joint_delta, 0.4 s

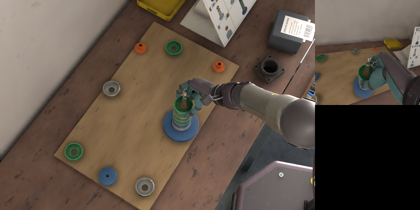R joints -25 47 -44 123 -27 -30 97, 542 -99 184, 40 29 -87, 59 -81 0, 35, tips 15 14 125, 15 82 125, 7 45 62, -10 43 56, -22 42 51. Torso joints 786. Camera 515 514 1500, 7 -41 -91, -98 -20 1

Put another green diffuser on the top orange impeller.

R500515502497510491500486t499500500i500499500m500500500r500499500l500500500
